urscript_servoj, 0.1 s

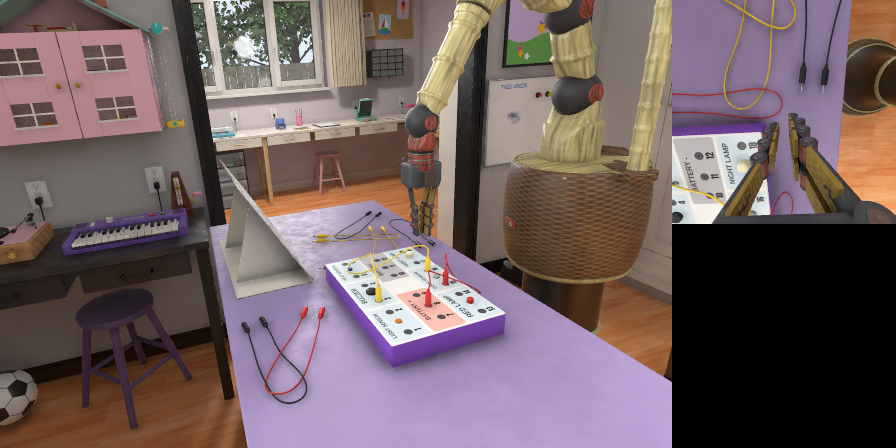R joints -17 18 36 95 0 30 -86, 537 153 89, 1 0 -100, -97 -23 -1, 14. Torso joints 262. Base. Camera 847 1167 490, -8 -94 -34, -99 11 -6
servoj([-0.2937, 0.3197, 0.6220, 1.6639, -0.0044, 0.5257, -1.5026])
rq_move(229)
set_torso([0.262])
set_base([0.000, 0.000, 0.0000])

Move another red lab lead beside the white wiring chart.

servoj([-0.2784, 0.3402, 0.6323, 1.6536, 0.0058, 0.4998, -1.5616])
set_base([0.000, 0.000, -0.0002])
